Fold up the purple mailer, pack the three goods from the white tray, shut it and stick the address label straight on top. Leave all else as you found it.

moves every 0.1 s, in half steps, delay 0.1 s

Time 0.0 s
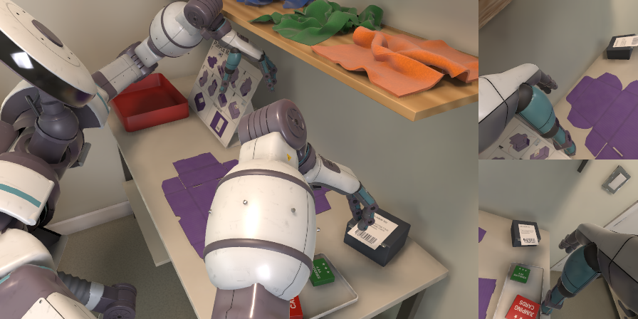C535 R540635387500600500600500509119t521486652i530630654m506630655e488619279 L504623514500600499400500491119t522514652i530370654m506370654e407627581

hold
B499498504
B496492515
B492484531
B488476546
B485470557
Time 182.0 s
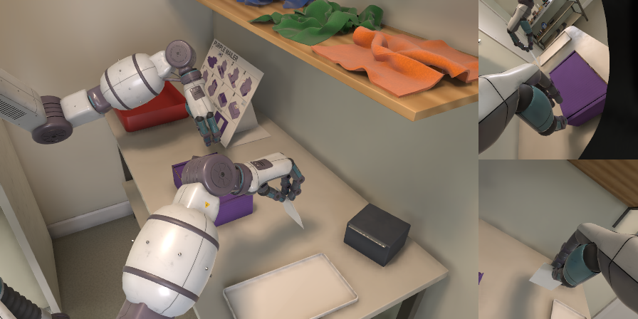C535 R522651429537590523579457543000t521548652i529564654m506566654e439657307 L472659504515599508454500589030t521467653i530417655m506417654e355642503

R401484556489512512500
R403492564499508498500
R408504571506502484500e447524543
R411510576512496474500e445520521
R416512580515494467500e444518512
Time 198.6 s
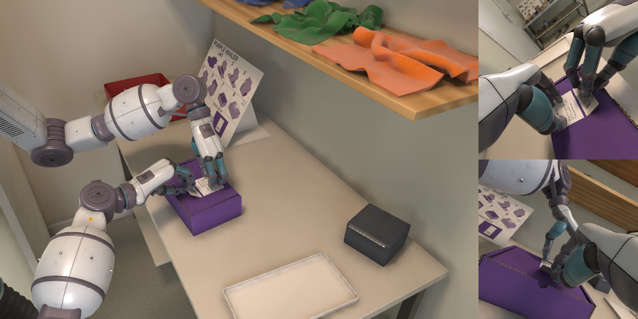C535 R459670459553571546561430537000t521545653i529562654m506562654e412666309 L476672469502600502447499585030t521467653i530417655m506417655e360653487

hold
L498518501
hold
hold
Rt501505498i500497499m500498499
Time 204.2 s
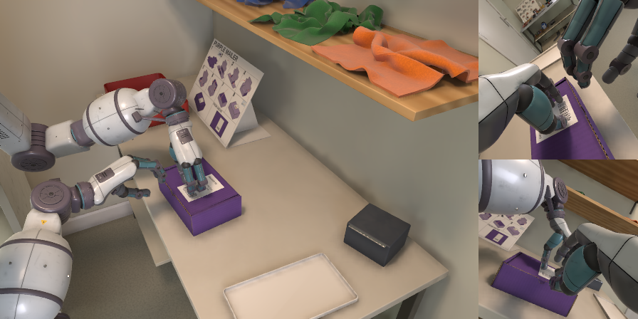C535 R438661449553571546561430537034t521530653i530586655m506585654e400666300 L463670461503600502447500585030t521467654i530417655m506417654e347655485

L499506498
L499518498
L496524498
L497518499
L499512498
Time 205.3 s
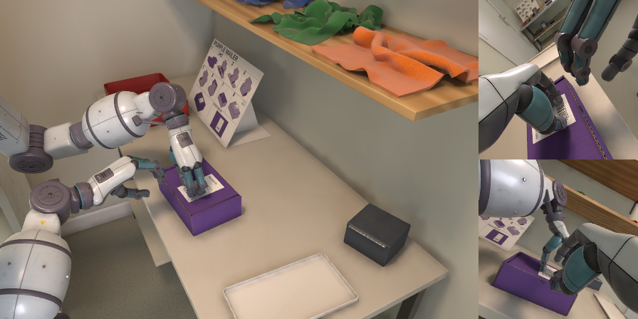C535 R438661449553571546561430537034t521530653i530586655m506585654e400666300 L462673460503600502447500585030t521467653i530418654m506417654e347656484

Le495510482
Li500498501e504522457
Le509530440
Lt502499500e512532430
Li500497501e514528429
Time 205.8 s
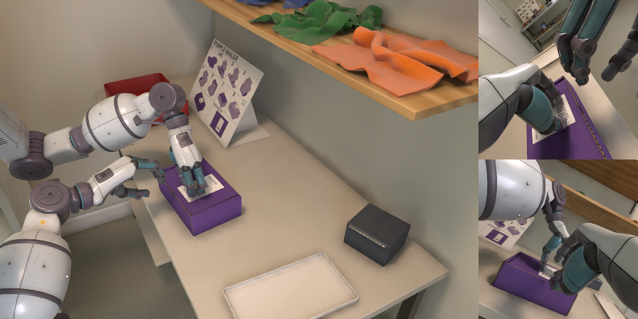C535 R438661449553571546561430537034t521530653i530586655m506585654e400666300 L462673460503600501447501585030t520468653i529418655m506417654e348659478

Le516526428
L500520500t503499500i501497501e513520442
Le505512466
hold
Li500496501
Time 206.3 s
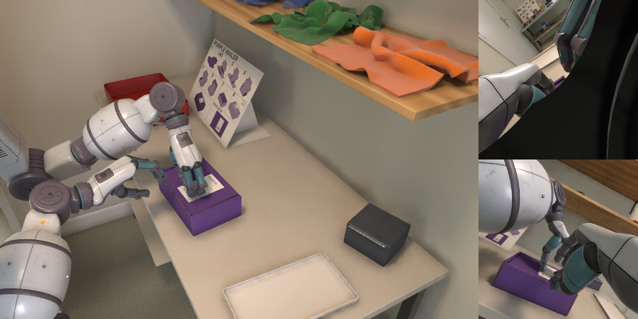C535 R438661449553571546561430537034t521530653i530586655m506585654e400666300 L462673460503600501447501585030t521468653i530418655m506417654e353664464

hold
Lt503498500i500495501
hold
R503494501t500496500i500504500m500504500 L498510501t503501499i500491500m500497500e490498511
R506484498t500493500i500507500m500508500 L498496501t503506500i500487500m500493500e488490534
R510476496t500490500i500510500m500510500 L494468506502496496500t502511500i500482500m500490500e483486540
R510472494t500489500i500511500m500511500 L486434519505488490500t499513500i500482500m500489500
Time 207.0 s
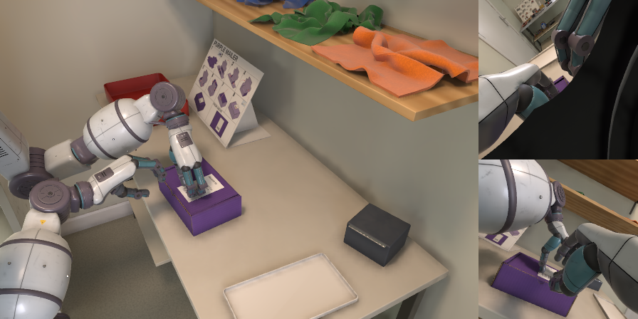C535 R438659449553571546561430537042t521527653i530589655m506589654e400666300 L462673460502600502447500585036t523469653i530412654m506414654e352663467

R508472490t500489500i500511500m500511500 L470422538506482484500t498512500i500492500m500489500
R508476490t500490500i500509500m500509500 L455438560505480482500t498511500i500496500m500490500
R507476493 L445452578505480482500t499508500i500498500m500492500e434498511
R508476495 L443458586506480484500t499505500e433496507
R508476495 L445460585506480484500e435496506
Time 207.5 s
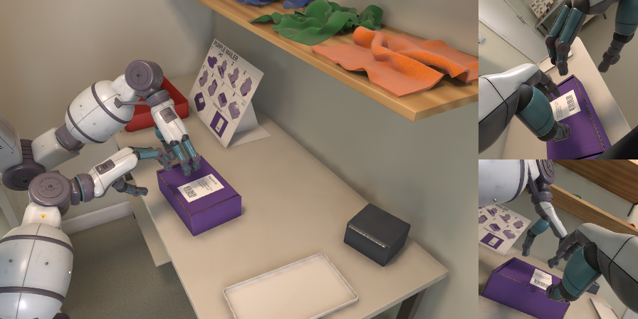C535 R441652447553571547561430537072t521511653i530604655m505604654e402665300 L455657472515599508436504577070t522487653i530396654m505397655e342661473

R509474492 L445458585506480484500e437492505
R509476492 L444460583506480484500e439494501
R509472492 L444458583506480484500e445494499
R506480494 L455470564506484487500e457496499
L475486535e478498500
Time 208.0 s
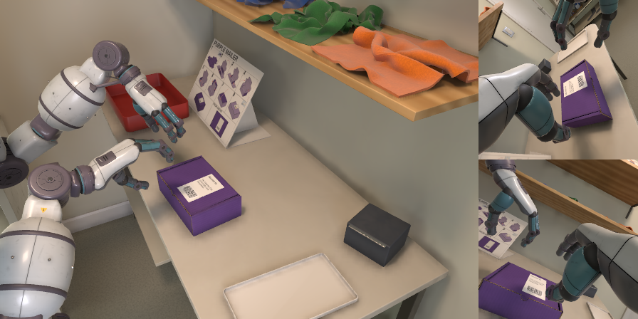C535 R443646445553571547561430537074t521511653i530605655m505605654e404665301 L442646494527595516425511565074t521489653i530395654m505395654e327660473

Le496498500
L503502501
hold
hold
hold
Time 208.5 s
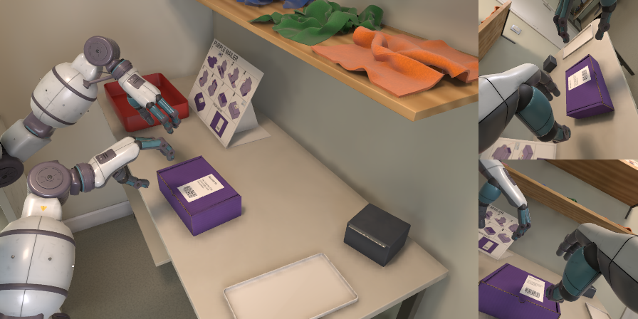C535 R444644445553571546561430537074t521511653i530605655m505605654e405665301 L439644498529594518423512562074t521489653i530395654m505395654e324660473

hold
L499502498
hold
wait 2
L519512481499506506500t500495500i500504500m500504500
L539524461498512511500t500491500i500508500m500507500
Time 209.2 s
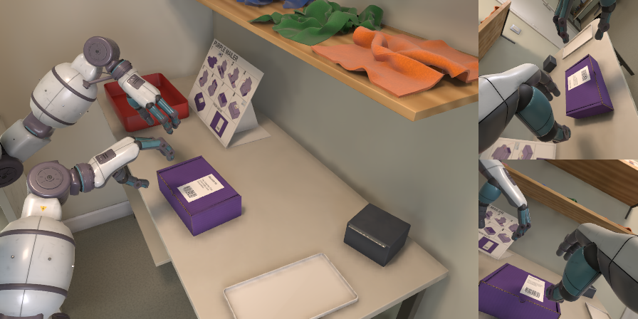C535 R444644445553571546561430537074t521511653i530605655m505605654e405665301 L439644498529594518423512562074t521489653i530395654m505395654e324660473

L552530448497516514500t500489500i500510500m500510500e551500513
L552530448494516513500t500489500i500511500m500510500e556502509
L550528449494516513500t500490500i500511500m500511500e556502507
L549528450494516513500t500491500i500511500m500511500e556500507
L549526450496518512500t500493500i500504500m500505500e560498505
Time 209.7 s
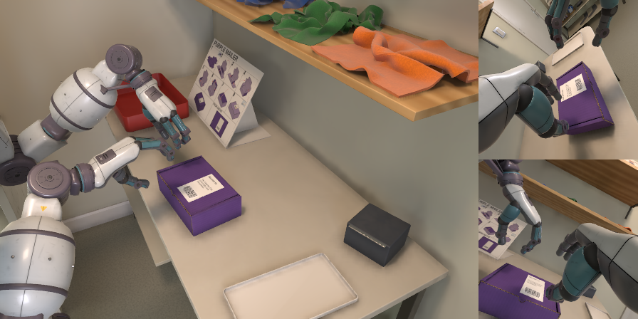C535 R444645445553571546561430537074t521511653i530605655m505605654e404665301 L450651486521597512430506571045t521475653i530410654m506409655e335660476

L549530447494518513500t500498500i500503500m500504500e560500502
L550530449494516513500t500501500i500499500m500501500e561500499
L550528449496516512500t500497499i500504499m500503499e562498496
L549532450496516512500t500499500i500501500m500501500e554492506
L544540453495514510500t500498500m500501500e535484525
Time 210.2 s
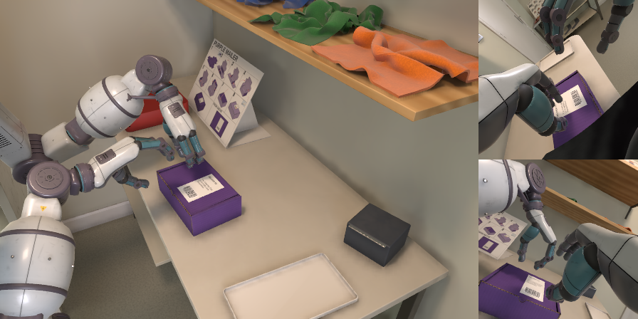C535 R444644445554571546561430537074t521511653i530605655m505605654e404665301 L462658473511599507441501581033t521470653i530416654m506416654e350659477

L533554467497508507500t501493499i500503500m500502500e512490519
L520560480t500500501i500499500m501500500
L507552488t500501500i500499500m500499500
L501530494499500498500
L500518500t500501500
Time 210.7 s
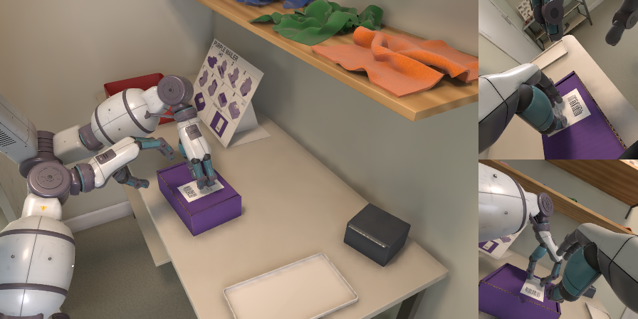C535 R444645445553571546561430537074t521511653i530605655m505605654e404665301 L469671465505600504447499585030t522467653i530416654m506417654e354658478

L501516502
L499518503
L499520503
L499522503
Li500500501
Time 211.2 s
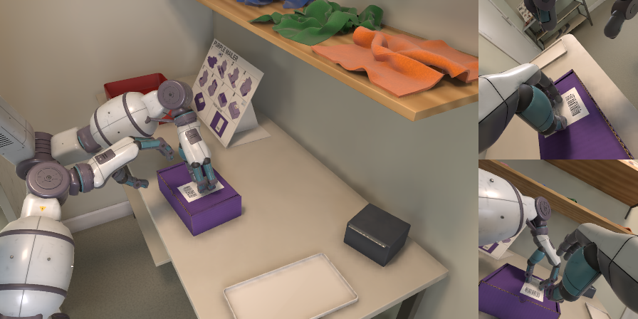C535 R443644445553571546561430537074t521511653i530605655m505605654e405665301 L469673465506600503447500585031t521468653i530417654m506416654e353658478

hold
Li500499501
hold
hold
L499506503t501504500i501494501m500496500
L499488506t501508500i501489501m500492500
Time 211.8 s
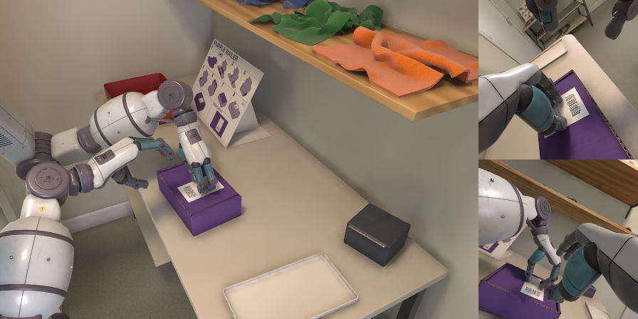C535 R443645445553571546561430537074t521511653i530605655m505605654e404665301 L469673464506600503447501585031t521468653i529417654m506416654e353658478

L493454514502494496500t501513500i501484501m500490500e500496507
L487424527505488492500t500512500i500485500m500489500e494492513
L473424551505486492500t500510500m500489500e481488522
L463444571503486493500t499509500i500493499m500489500e466486529
L457456585502484492500t500507500i500496500e456488531
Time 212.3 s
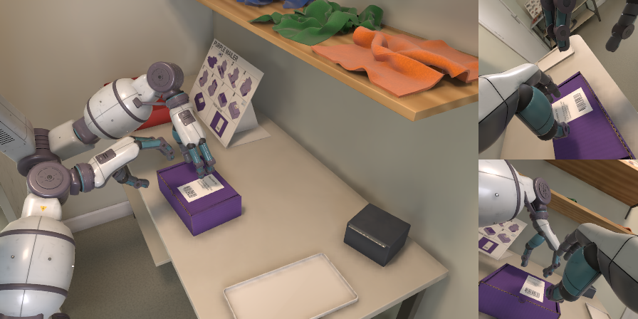C535 R444644445553571547561430537074t521511653i530605655m505605654e405665301 L466660472510599506440501580064t522484653i530398655m506400654e352657481

L457458589502484492500e454486529
L456456587503486493500t500502500e459486529
L458454586503486493500e463482528
L456460583503486493500e462484526
L461460580503486493500e467484523
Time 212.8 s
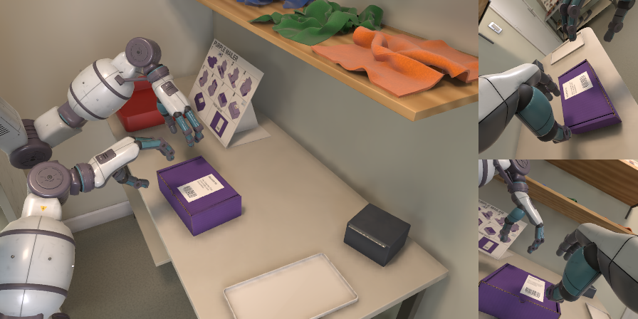C535 R444644445553571546561430537074t521511653i530605655m505605654e405665301 L455649494516598509431504572075t521490653i530395655m506395654e341654488

L474474552
L490490521
hold
hold
hold
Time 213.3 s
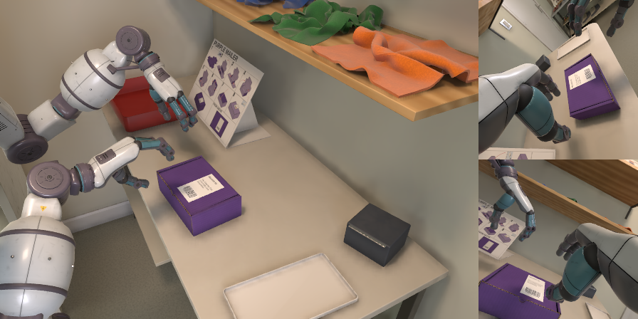C535 R444644445553571546561430537074t521511653i530605655m505605654e405665301 L451644503518598511427505569075t521490653i530395655m506395654e337651491

L500502500
hold
hold
hold
hold
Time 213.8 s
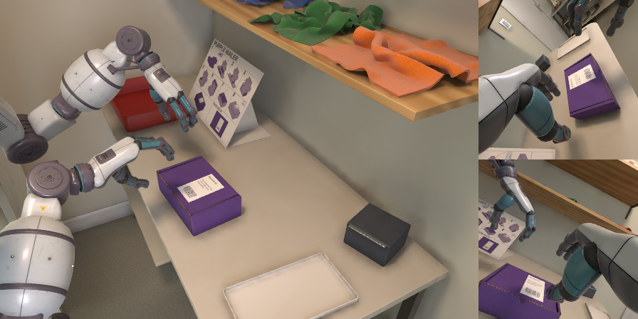C535 R444644445553571546561430537074t521511653i530605655m505605654e405665301 L451644503517598511427505569075t521490653i530395655m506395654e337651491

hold
hold
hold
hold
hold
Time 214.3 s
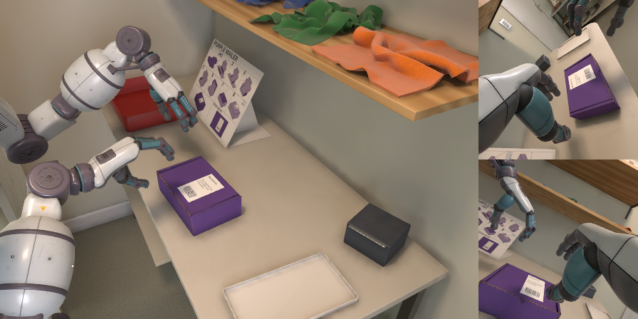C535 R444644445553571546561430537074t521511653i530605655m505605654e405665301 L451644503517598511427505569075t521490653i530395655m506395654e337651491

done
